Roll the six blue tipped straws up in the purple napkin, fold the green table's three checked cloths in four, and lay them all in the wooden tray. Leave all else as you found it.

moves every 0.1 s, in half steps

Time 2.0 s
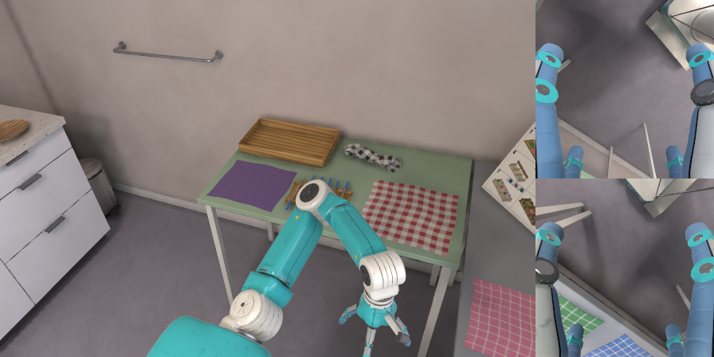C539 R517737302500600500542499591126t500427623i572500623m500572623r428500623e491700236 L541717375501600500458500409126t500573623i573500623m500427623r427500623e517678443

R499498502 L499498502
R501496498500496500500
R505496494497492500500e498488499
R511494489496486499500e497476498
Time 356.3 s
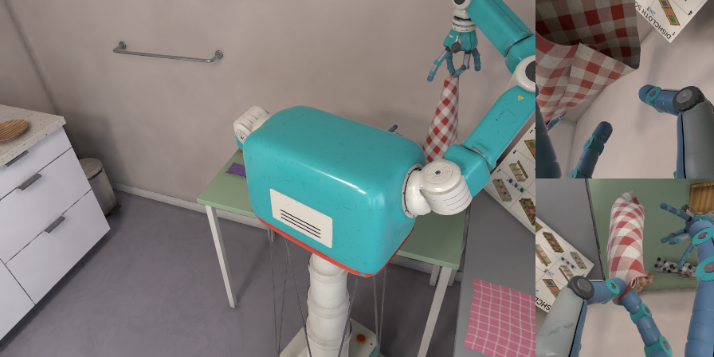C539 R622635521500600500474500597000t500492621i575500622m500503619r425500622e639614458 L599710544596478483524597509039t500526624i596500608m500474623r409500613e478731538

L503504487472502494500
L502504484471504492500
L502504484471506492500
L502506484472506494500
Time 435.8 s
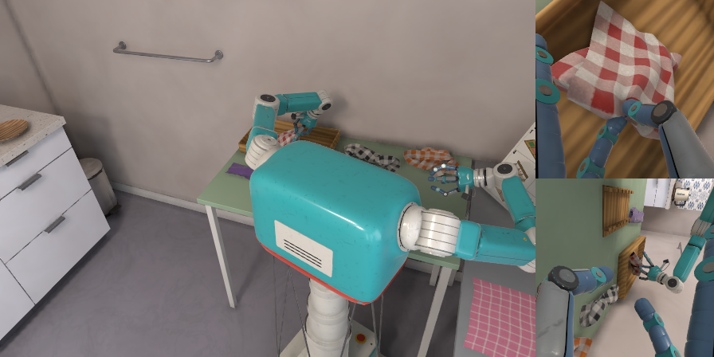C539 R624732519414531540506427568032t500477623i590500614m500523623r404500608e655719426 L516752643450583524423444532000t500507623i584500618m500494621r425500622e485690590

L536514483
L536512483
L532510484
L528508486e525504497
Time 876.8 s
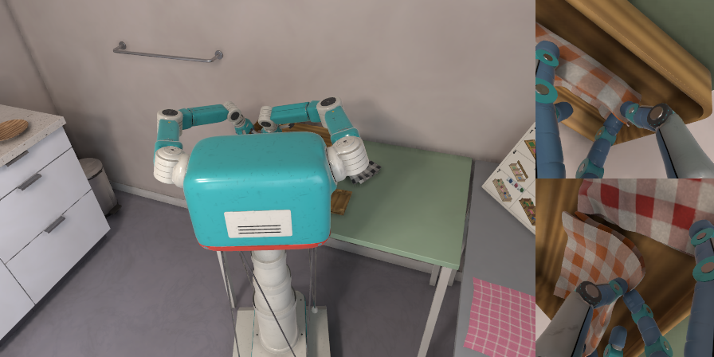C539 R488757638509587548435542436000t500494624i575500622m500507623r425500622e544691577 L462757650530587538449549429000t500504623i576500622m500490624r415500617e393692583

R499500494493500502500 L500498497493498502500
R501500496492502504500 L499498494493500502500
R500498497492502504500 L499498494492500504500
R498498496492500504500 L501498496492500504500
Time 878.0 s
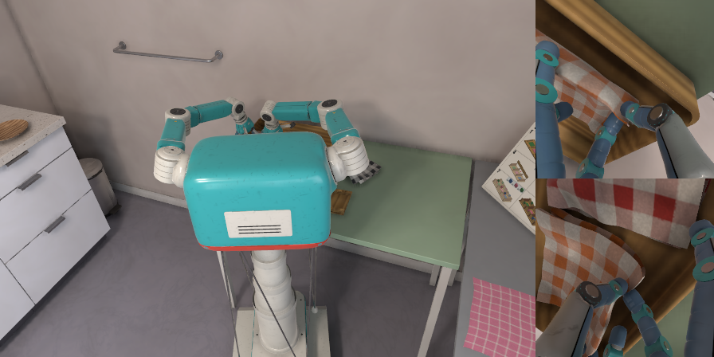C539 R487758636502595532432525431000t500494624i575500622m500507623r425500622e544693576 L461759648522595523446531422000t500504623i576500622m500490624r415500617e400692584

R500498497492500504500 L500498497493500502500
R501500496493500502500 L500498497495500504500
R498498496495500504500 L501500496495500504500
R500498497 L500498497496500502500
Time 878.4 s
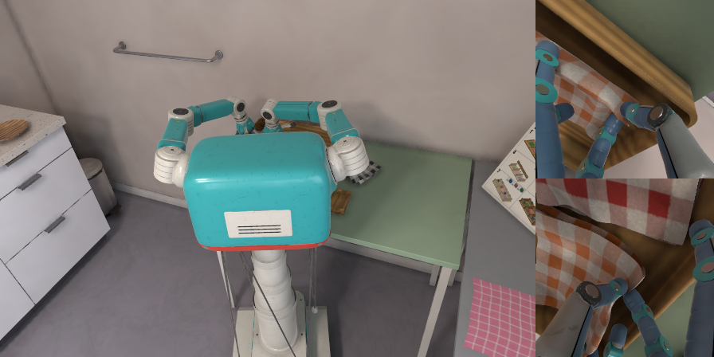C539 R487759636499596528431520430000t500494624i575500622m500507623r425500622e544694576 L461759648520596518446526420000t500504623i576500622m500490624r415500617e403693584

R501498498497500500500 L500498497496500502500
hold
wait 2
Ri501500500 Lt500479485m500531476
Rt500514489i507500497m500480485r494500497 Lt500488490i506500497m500522484r497500498
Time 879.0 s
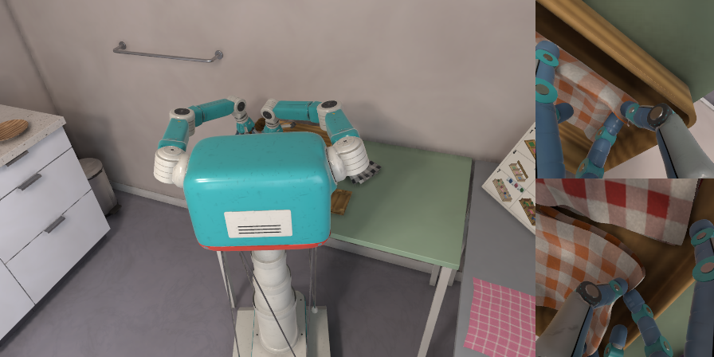C539 R487759636499596527431519430000t500494624i575500622m500507623r425500622e543694576 L461759648519597517446525420000t500504623i576500622m500490624r415500617e404693584

Rt500499497i514500491m500497496r486500492 L498496499t500503497i512500493m500505495r495500496
Rt500489499i515500491m500509500r481500488 Lt500513500i517500489m500493499r490500492
Rt500488500m500512501 Lt500513501i514500490m500490500
Rt500489501i509500493m500512502r492500493 Lt500512502i510500492m500489502r493500494
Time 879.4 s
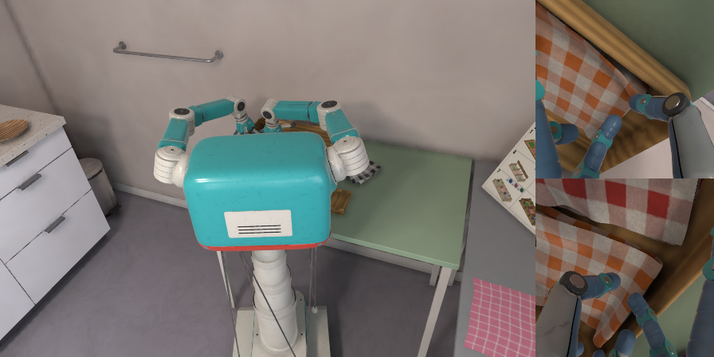C539 R487759636499596527431519430018t500484622i591500613m500515622r406500611e543694576 L461759648519597517446525420018t500517623i592500612m500485622r407500611e404693584

Rt500496501i506500495m500506501 Lt500504501m500495502r497500497
Rm500502501r498500498 Lr497500497
Rt500501500r499500499 Lt500498500
Lt500499500m500501500r498500498
Ri501500499m500499500 Lr498500498
hold
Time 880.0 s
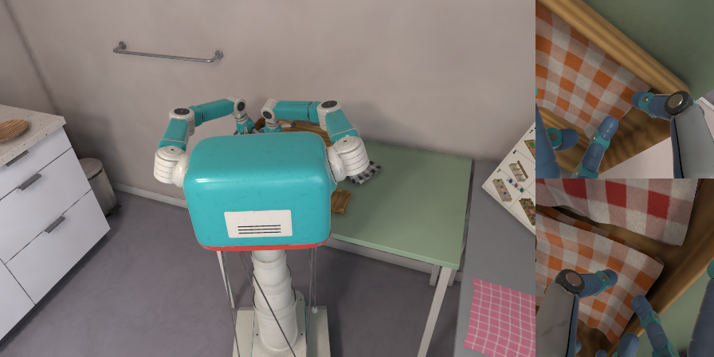C539 R487759636499596527432519430023t500482623i596500608m500518623r404500608e543694576 L461759648519597517446525420022t500518623i596500608m500482624r408500612e404693584

Lr498500498
hold
Lr496500496
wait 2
R500486497 L500486497
R499474494499500502500 L500474497
R499462492498500503500 L499462494497498500500
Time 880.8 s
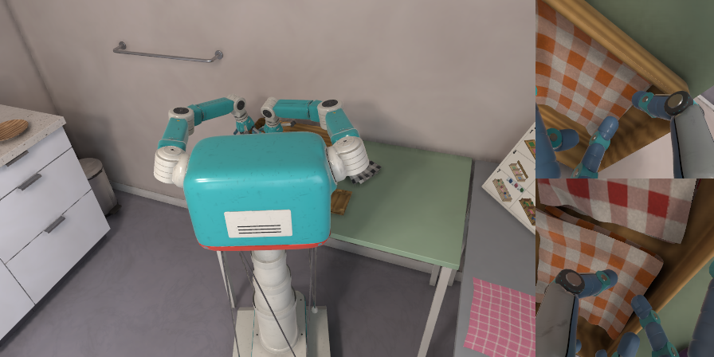C539 R487756635499596526431519430023t500482623i597500608m500518623r404500608e544693577 L461757647519597517445525420022t500518623i596500608m500482624r408500612e404691585

R500456490496498502500 L500454490496498502500
R504454485493496502500 L503454480493496502500
R508458476492492504500 L507460468492492501500
R516466467490488503500 L513468457490490503500e491468498
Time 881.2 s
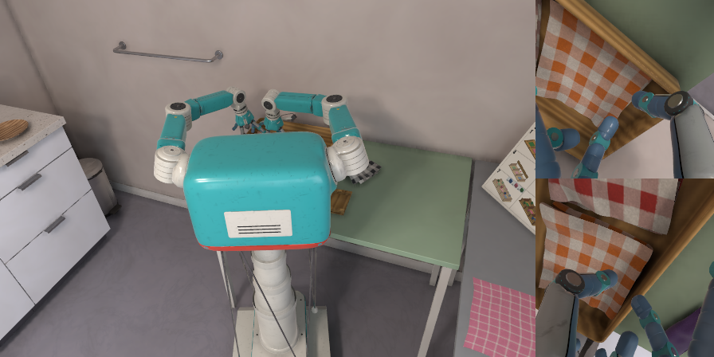C539 R488747632496597522434514427022t500482623i597500608m500518623r404500608e548688577 L462748643518598513448521417022t500518623i596500608m500482624r408500612e402686585

R521474460490486503500 L516474447489486504500e491470498
R522478459489486504500 L517476442489484504500
R522480459488486503500e541490496 L515480441489484504500
R520478458488484503500e535486497 L517478442489486501500
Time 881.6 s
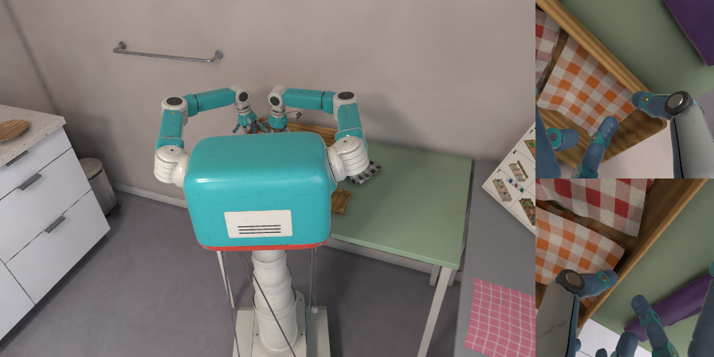C539 R492743623492599514442506419022t500482623i597500608m500518623r404500608e558686576 L465743632513599508458513410022t500518623i596500608m500482624r408500612e400680584

R521478456488484503500 L517480442488486503500
R521480460490486503500 L516478447489486504500
R519482466490488503500 L516480454490488503500
R514486473492490501500 L511486463492490501500
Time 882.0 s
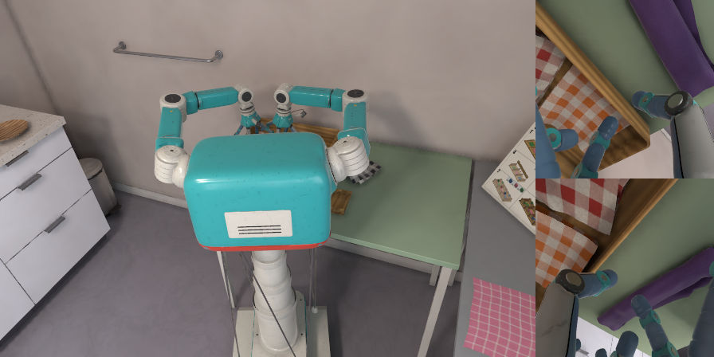C539 R497739615488599505451498413022t500482623i597500608m500518623r404500608e565684575 L468739620511599501467504406022t500518623i596500608m500482624r408500612e400677584

R508490481494494501500 L508490473494492501500
R504494488497496500500 L504492485
R501496496
hold
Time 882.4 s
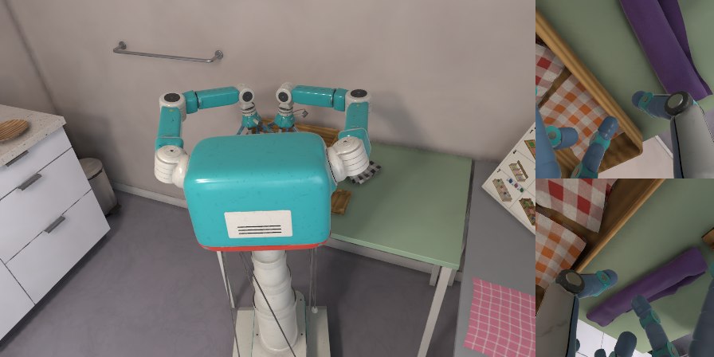C539 R498738612488599502454496411022t500482623i597500608m500518623r404500608e567684574 L469738616510599499471502404022t500518623i596500608m500482624r408500612e399677584

hold
hold
B500500494
B500500484
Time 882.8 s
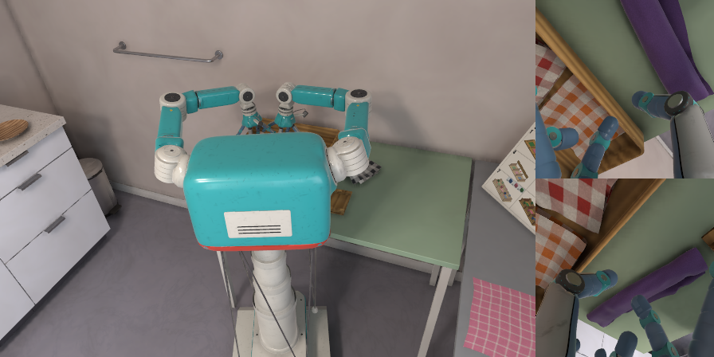C539 R499738612488599502453496412022t500482623i597500608m500518623r404500608e567684574 L470738617510599499470502405022t500518623i596500608m500482624r408500612e400677584

B500500471
R502496497 L502496497 B500499460
B500497452
R503498500 L503498500 B500496444
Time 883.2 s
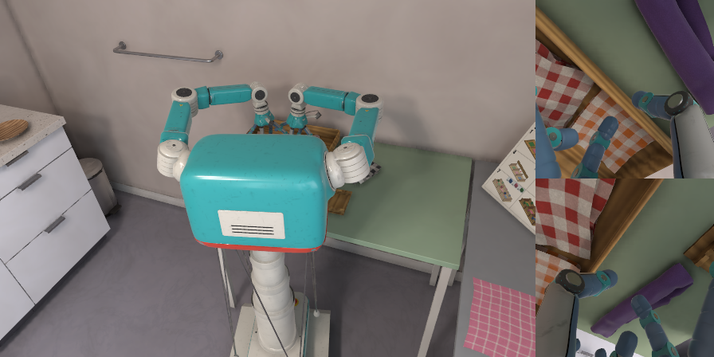C539 R512738608488599504442496418022t500482623i597500608m500518623r404500608e575684563 L485738617510599498458502409022t500518623i596500608m500482624r408500612e409677593

B500494437
B500491432
R501498498 B500489429
B500486429
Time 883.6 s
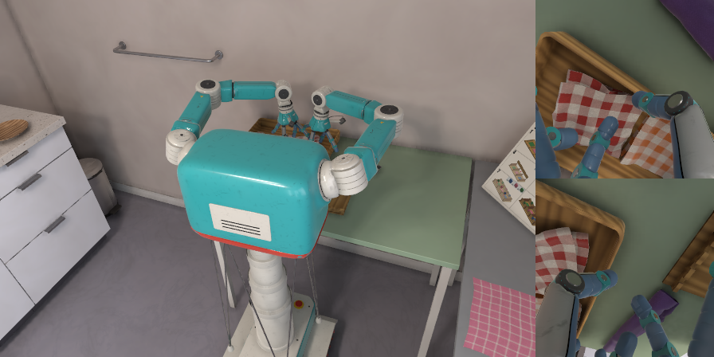C539 R535738599489599506426496433022t500482623i597500608m500518623r404500608e586684542 L510738613509599495439502421022t500518623i596500608m500482624r408500612e430677606

L501498498 B500483429
L501498498 B499480432
B499477436
B499474436
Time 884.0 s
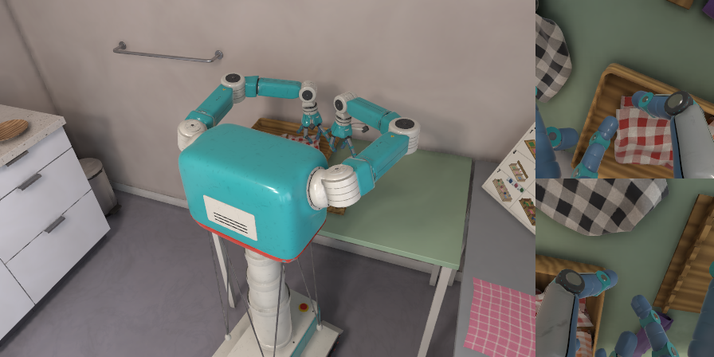C539 R554738585491599508413496450022t500482623i597500608m500518623r404500608e592684519 L533738605508599493423502436022t500518623i596500608m500482624r408500612e454677615

B500472440
B500469446
B502467456
B503465460
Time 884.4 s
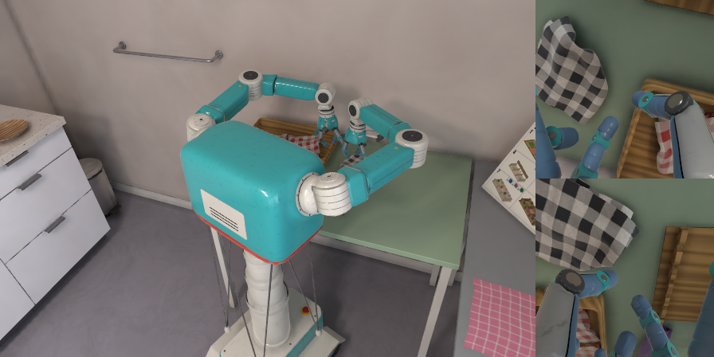C539 R564738575492599509408496462022t500482623i597500608m500518623r404500608e593684501 L545738597507599492416502446022t500518623i596500608m500482624r408500612e471677617

B504464476
R499498502 L499498502 B505462494
hold
L497496498
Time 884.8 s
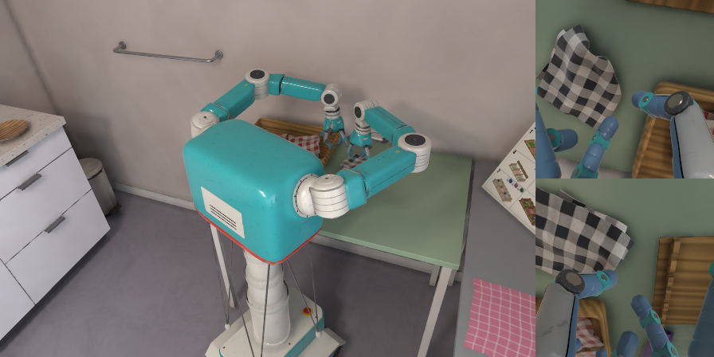C539 R568738571492599510406496467022t500482623i597500608m500518623r404500608e593684496 L550738594507599492413502451022t500518623i596500608m500482624r408500612e477677618

hold
hold
hold
hold
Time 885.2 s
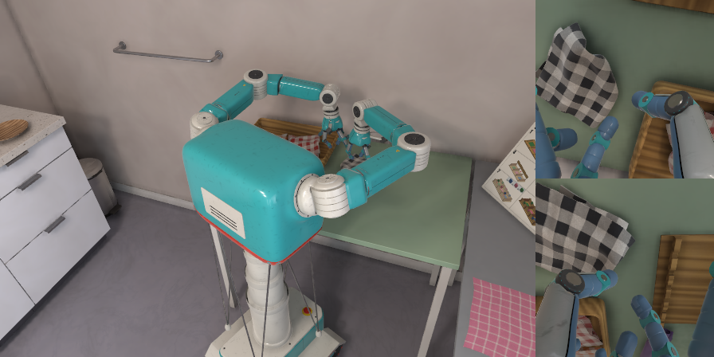C539 R567738572492599510406496466022t500482623i597500608m500518623r404500608e593684497 L549738595507599492414502450022t500518623i596500608m500482624r408500612e476677618

hold
R503498500498504499500t500498500m500503500 B500500500
R508498499497508498500t500497500
R518498493495512496500m500503500
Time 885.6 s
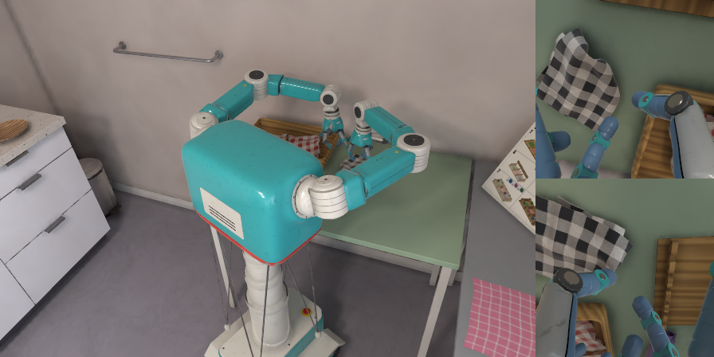C539 R569738570494599508404497471027t500480623i597500608m500520623r404500608e592684496 L549738593507599492413502451022t500518623i596500608m500482624r408500612e476677618

R516502502495512496500 L496496505
R521504506494516495500 L495500506500498500500
R524500498492520494500
R525500494492522494500 L499496494
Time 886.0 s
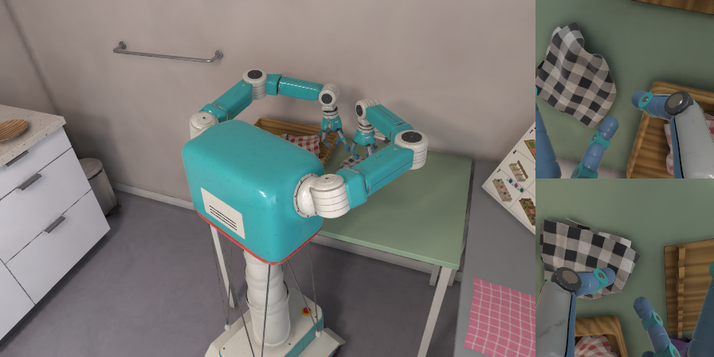C539 R573739572497600504402498481029t500479623i597500608m500521623r404500608e591683499 L548738595507599492414502449022t500518623i596500608m500482624r408500612e475677618

R525504497492522497500 L502496497500502500500
R522506502494522498500 L503498500
R515504504497522498500
R509504505500522497500
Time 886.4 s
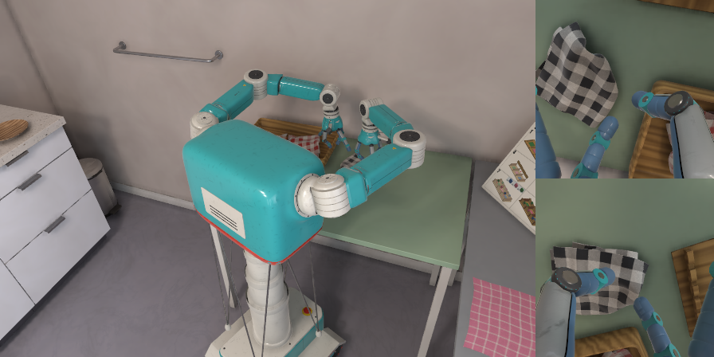C539 R578740573500600500400500500029t500479623i597500608m500521623r404500608e591684501 L549738595507599492414502450022t500518623i596500608m500482624r408500612e476677618

R508506506500522500500
R508508506500522500500
R507506508500522500500
R507504508501522498500
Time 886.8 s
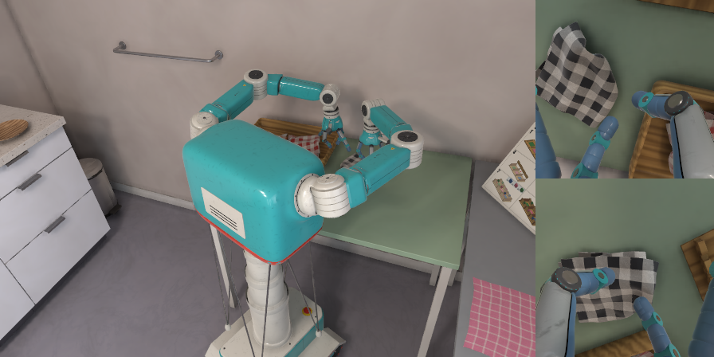C539 R580743574500600500401500517029t500479623i597500608m500521623r404500608e590685502 L549739595507599492414502450022t500518623i596500608m500482624r408500612e476677618

R507504508501522498500
R507506508500524500500
R507506508500522500500
R507506508501522498500
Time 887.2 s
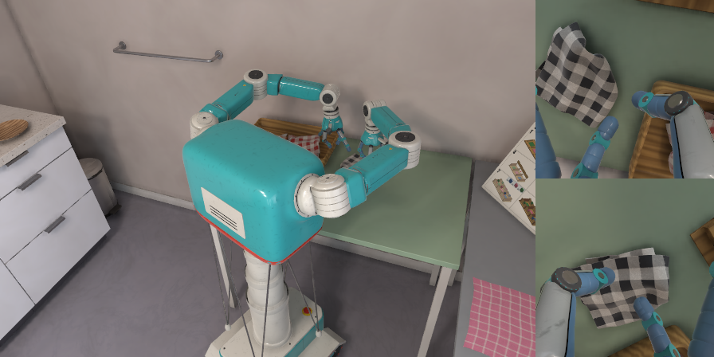C539 R582744576500600500405500532029t500479623i597500608m500521623r404500608e588686504 L549739595507599492414502450022t500518623i596500608m500482624r408500612e476677618

R507506508501522498500
R507506508500522500500e493500509
R507506508500522500500e493498509
R507504508500522500500
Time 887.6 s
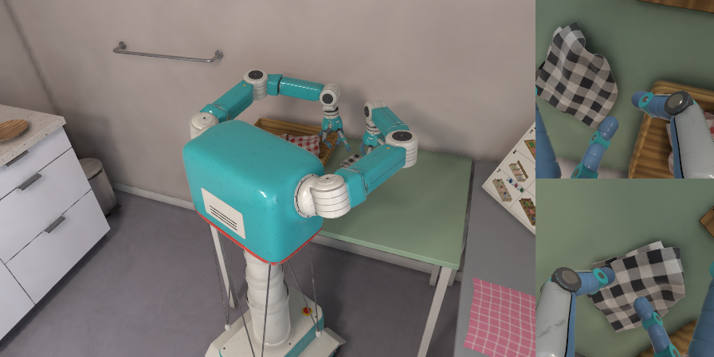C539 R584746578500600500413500549029t500479623i597500608m500521623r404500608e587687506 L549739595507599492414502450022t500518623i596500608m500482624r408500612e476677618

R505506506500524500500
R505508506500524500500
R507512508501522498500
R506518512501522498500
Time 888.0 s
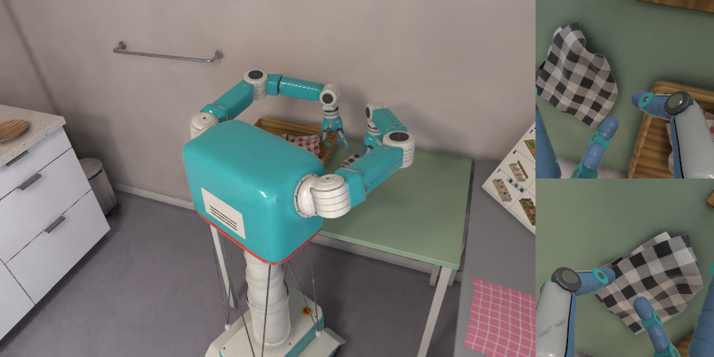C539 R585749580500600500422500562029t500479623i597500608m500521623r404500608e585688508 L549738595507599492414502450022t500518623i596500608m500482624r408500612e476677618

R503524512500520500500
R503528510500520500500
R503528510500518500500
R501522508501514498500
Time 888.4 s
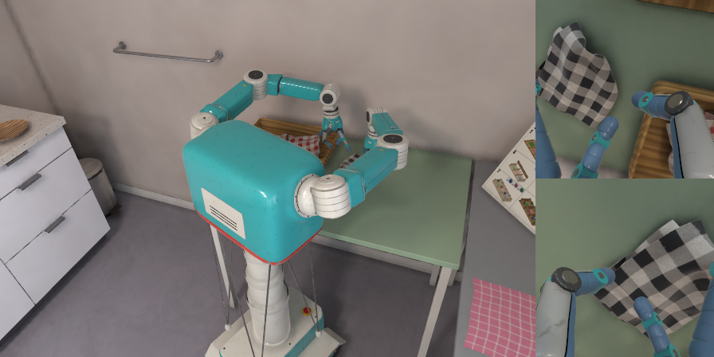C539 R587756583500600500433500574029t500479623i597500608m500521623r404500608e582692511 L549738595507599492414502450022t500518623i596500608m500482624r408500612e476677618

R498514506501510498500
R499506502
hold
hold
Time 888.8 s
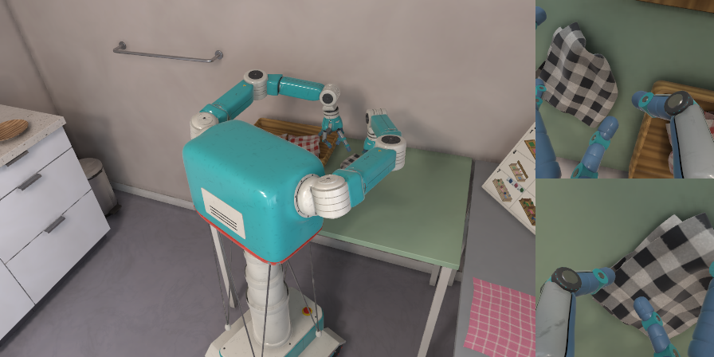C539 R587758584500600500436500577029t500479623i597500608m500521623r404500608e581694512 L549738595507599492414502450022t500518623i596500608m500482624r408500612e476677618

hold
R498504499502500501500
R498514499503500502500
R498522499503500502500
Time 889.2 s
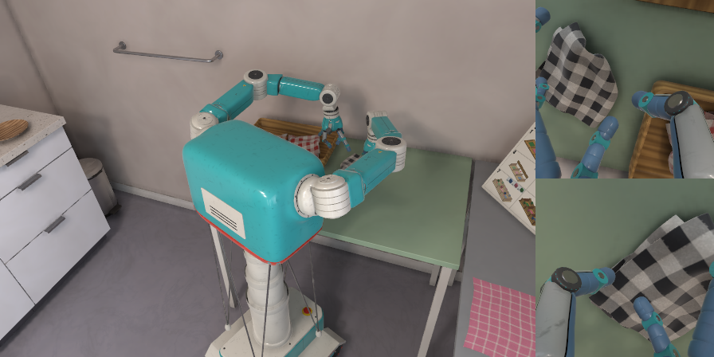C539 R586760584499600501436499577029t500479623i597500608m500521623r404500608e581695511 L549738595507599492414502450022t500518623i596500608m500482624r408500612e476677618

R498528499505500504500
R498532499505500504500
R500530497505500504500
R498524499505500504500
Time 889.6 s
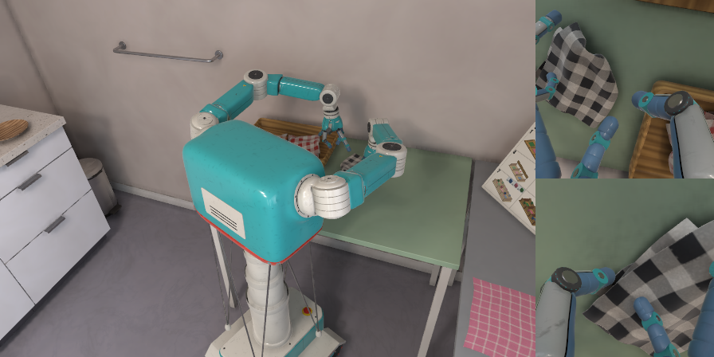C539 R586767584497600504436495576029t500479623i597500608m500521623r404500608e581700510 L549739595507599492414502450022t500518623i596500608m500482624r408500612e476677618

R498516499
R498506499
R498500499
hold
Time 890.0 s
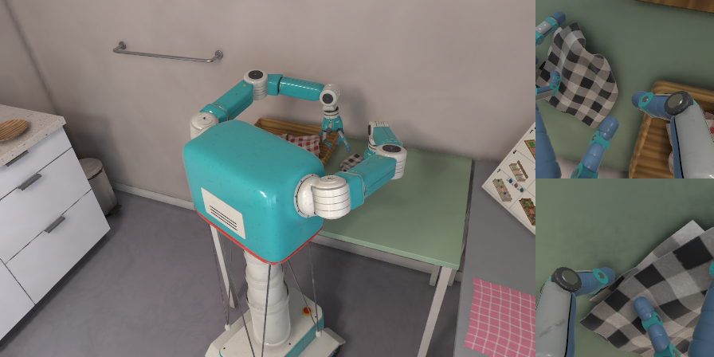C539 R586769584496600505436493576029t500479623i597500608m500521623r404500608e581701510 L549738595507599492414502450022t500518623i596500608m500482624r408500612e476677618

hold
hold
R498498499
R498500499
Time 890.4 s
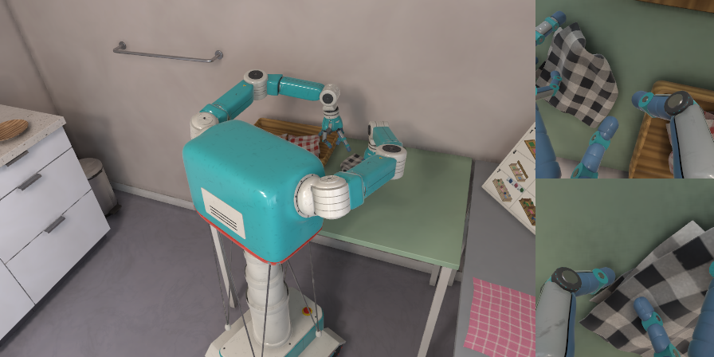C539 R586769584496600505436493576029t500479623i597500608m500521623r404500608e581701510 L549738595507599492414502450022t500518623i596500608m500482624r408500612e476677618

R498502499
R498504499
R498504499
hold
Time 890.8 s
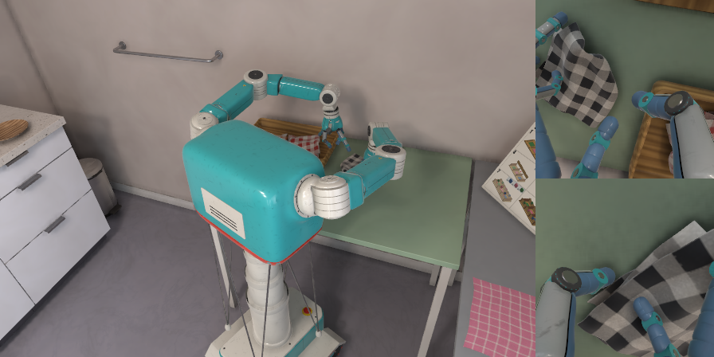C539 R586770584496600506436493576028t500479623i597500608m500521623r404500608e580702510 L549738595507599492414502450022t500518623i596500608m500482624r408500612e476677618

R500502497
hold
hold
R498502499t500505500m500496500r499500500
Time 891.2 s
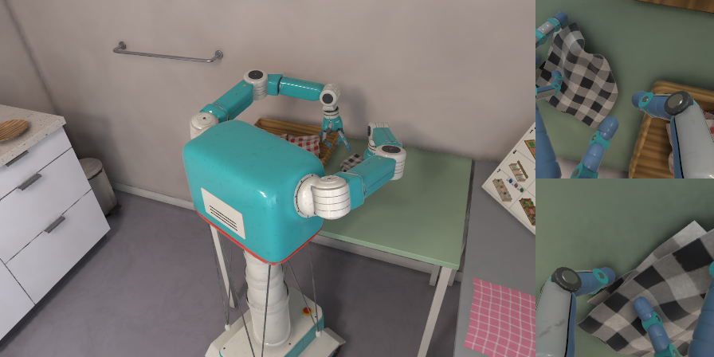C539 R586770584495600506436493576028t500479623i597500608m500521623r404500608e580702510 L549738595507599492414502450022t500518623i596500608m500482624r408500612e476677618

R497502500
R496502502t500505500m500496501
R496502502t500505500m500497501
R497502500t500505500m500497501
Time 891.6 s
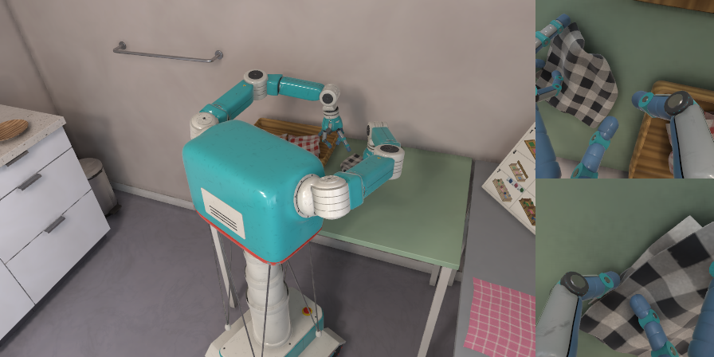C539 R585770585495600506436493576016t500486623i597500608m500516623r403500608e579702511 L549738595507599492414502450022t500518623i596500608m500482624r408500612e476677618

R496502502t500505500m500496501
Rt500505500m500496501
Rt500505500m500496501
Rt500506499m500496500
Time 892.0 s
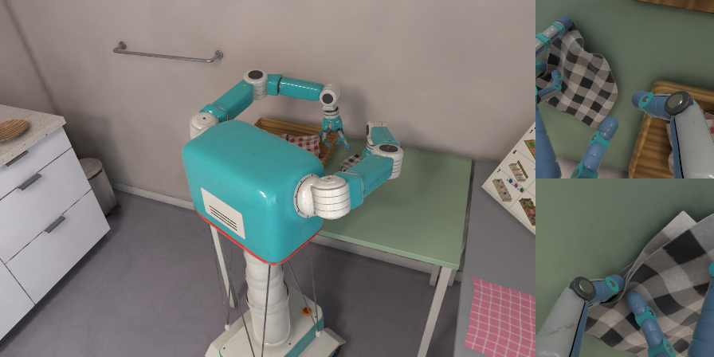C539 R585770585495600506436493576008t500490624i597500608m500512623r403500608e579702512 L549738595507599492414502450022t500518623i596500608m500482624r408500612e476677618

Rt500506499m500500499
Rt500506499m500501500
R500502497t500506499
Rt500512492i497500502m500482490r502500501
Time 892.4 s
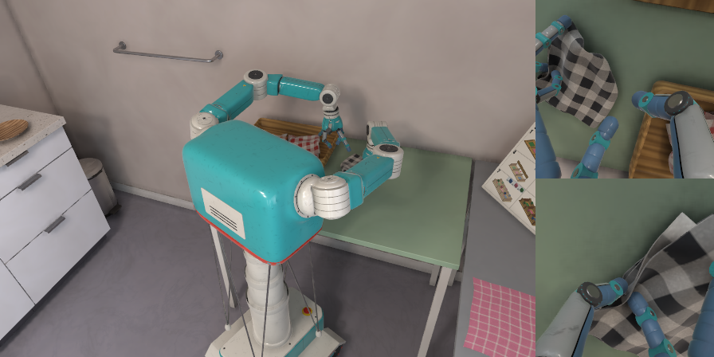C539 R585770585496600506436493576004t500495624i597500608m500512623r404500608e579702512 L549738595507599492414502450022t500518623i596500608m500482624r408500612e476677618

Rt500523481i495500504m500466474r504500503
Rt500529471i495500504m500460459r505500504
Rt500529472i495500504r505500504
Ri495500504m500462462r505500504
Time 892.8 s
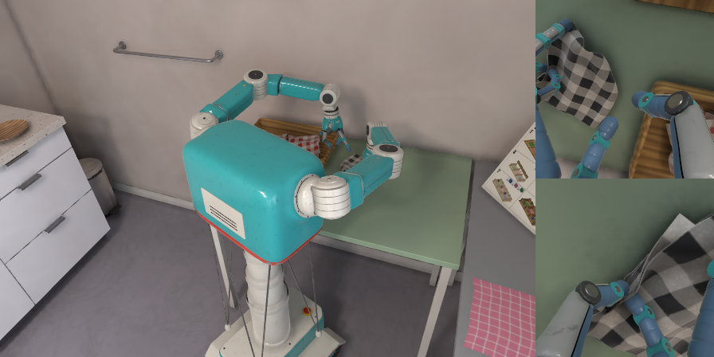C539 R585770586496600506436493576000t500496622i591500613m500507620r409500613e579702512 L549738595507599492414502450022t500518623i596500608m500482624r408500612e476677618

Rt500529473i495500504r505500504
R497496500i494500504r506500504
Ri494500504r506500504
Ri494500503r506500504
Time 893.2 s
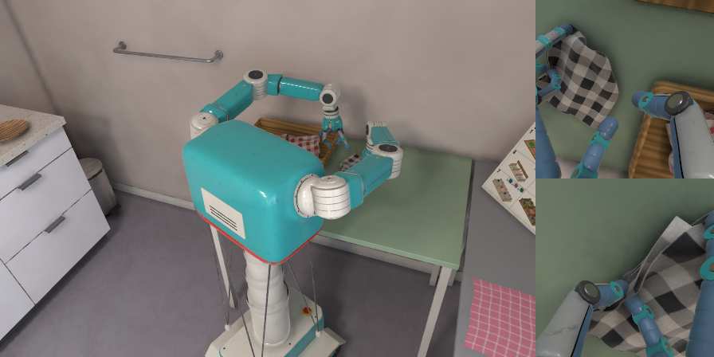C539 R585770586496600505436493576000t500496622i585500617m500506620r415500617e578702512 L549738595507599492414502450022t500518623i596500608m500482624r408500612e476677618

R502498497i494500503r506500503
Ri494500503r505500503
Ri495500503
R498498499i495500502r503500502
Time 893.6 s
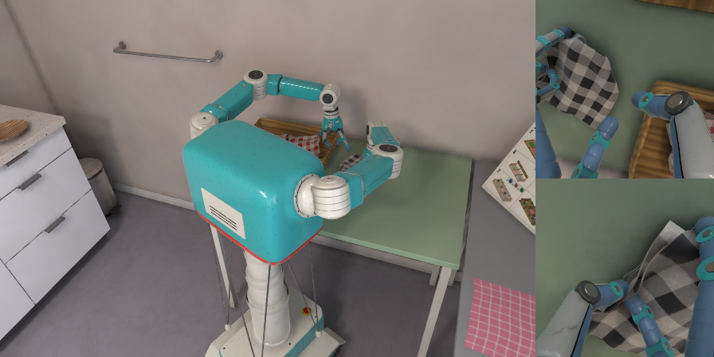C539 R585770585496600505436493576000t500496622i578500621m500506620r421500621e579702512 L549738595507599492414502450022t500518623i596500608m500482624r408500612e476677618

R500500500r502500501
R498502499i498500501r501500500
R498504499
hold
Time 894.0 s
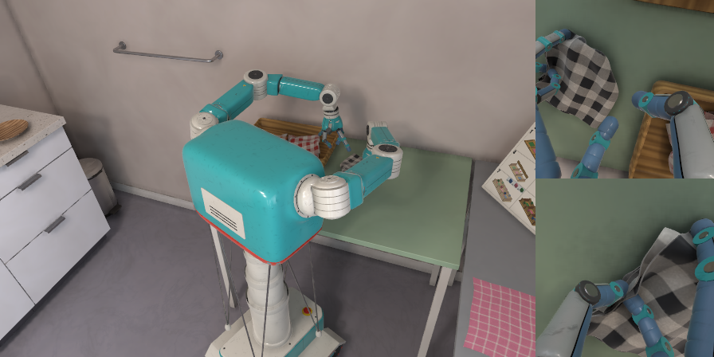C539 R585771586496600506436493576000t500496622i576500621m500506620r423500621e578702512 L549738595507599492414502450022t500518623i596500608m500482624r408500612e476677618

R498502499r502500501
hold
hold
hold
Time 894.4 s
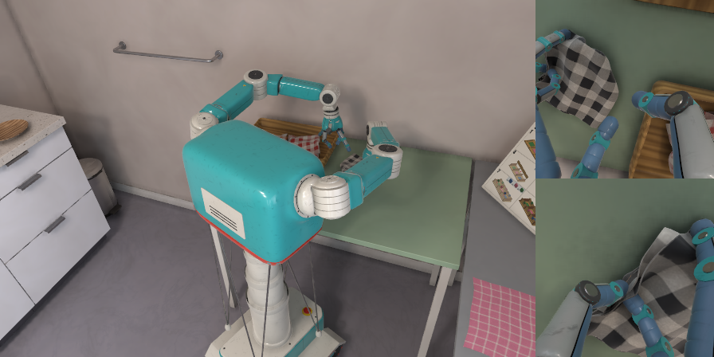C539 R585771586496600505436493576000t500496622i576500622m500506620r424500622e578702512 L549738595507599492414502450022t500518623i596500608m500482624r408500612e476677618

hold
hold
Rt500528475m500466467
Rt500525480m500469473
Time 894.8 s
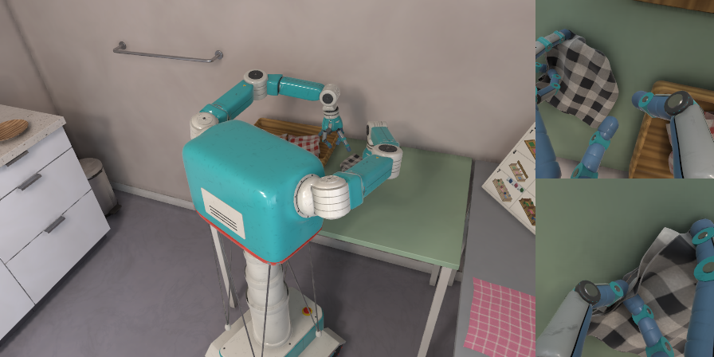C539 R585771586496600505436493576000t500496622i576500622m500506620r425500622e578702512 L549738595507599492414502450022t500518623i596500608m500482624r408500612e476677618

Rt500523482m500472477
Rt500521484m500474480
Rt500520485m500475481
Rt500519487m500476483
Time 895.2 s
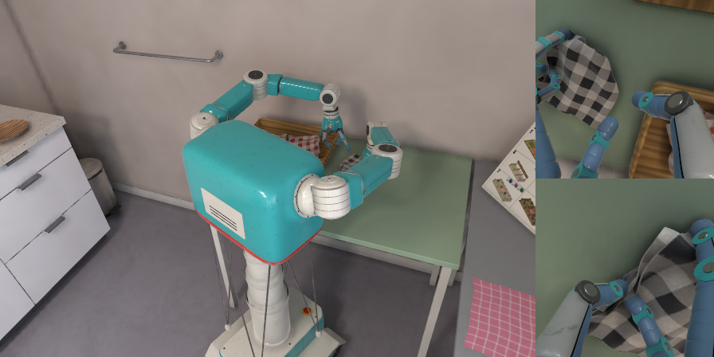C539 R585770586496600505436493576000t500495622i576500622m500506620r425500622e578702512 L549738595507599492414502450022t500518623i596500608m500482624r408500612e476677618

R500498500t500518487m500478484
R501496498t500518488m500478485
R502494497
R506488492m500479485
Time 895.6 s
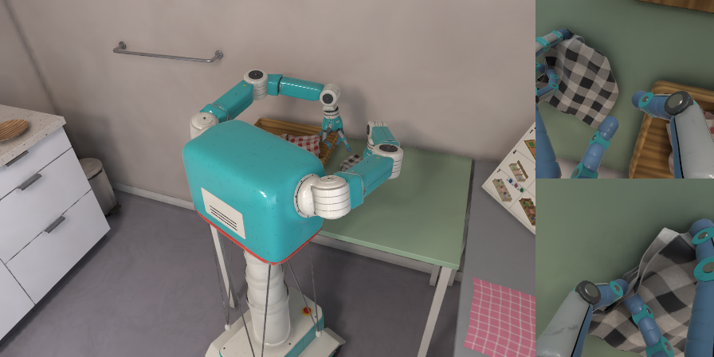C539 R586770585496600505436493576000t500495623i576500622m500507621r425500622e579702512 L549739595507599492414502450022t500518623i596500608m500482624r408500612e476677618

R509482492t500517488
R516482492498498499500
R520486490498496499500m500479485
R524490488498494499500
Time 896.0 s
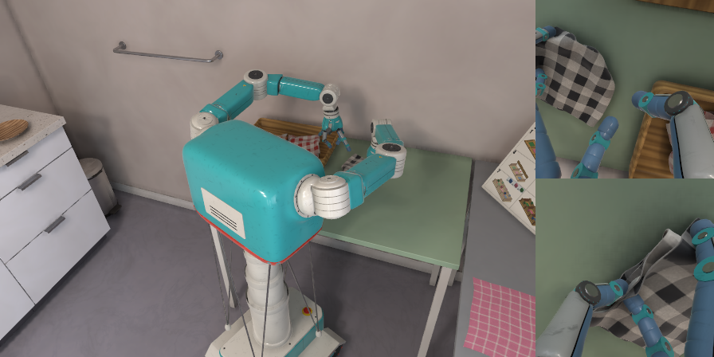C539 R590767583496600504434494575000t500495623i576500622m500507621r425500622e581700510 L549738595507599492414502450022t500518623i596500608m500482624r408500612e476677618

R527494488498494499500
R527496488500494497500
R527496488498494496500
R527496488497492498500
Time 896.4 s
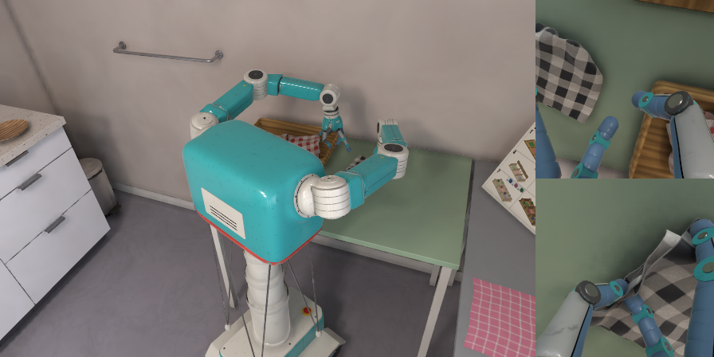C539 R596767581498600503431497572000t500495623i576500622m500507621r425500622e582700509 L549738595507599492414502450022t500518623i596500608m500482624r408500612e476677618

R527496488497492498500
R527496488497494498500
R527496488500494497500
R526496490500494497500
